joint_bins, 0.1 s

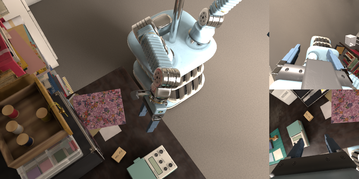R joints 16 5 4 65 -44 86 -94, 445 -545 138, 17 -46 -87, -93 20 -29, 72. L joints -23 11 2 63 -20 113 18, 425 202 163, 0 0 -100, 0 -100 0, 94. Torso joints 239. Camera 671 -723 1026, -37 22 -90, 54 84 -2

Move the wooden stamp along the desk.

134 130 124 129 126 113 104 195 128 128 128 128 128 128 128 255 128
